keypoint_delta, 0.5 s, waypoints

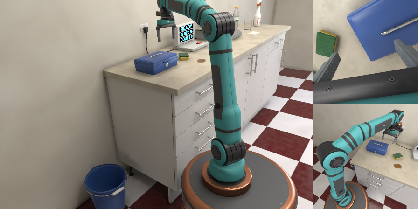R 44 337 1654, 0 100 -1, -80 -1 -60, 110. Camera 1421, -3 44 90, 100 6 0

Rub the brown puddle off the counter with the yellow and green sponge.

R610536554528499432476502573
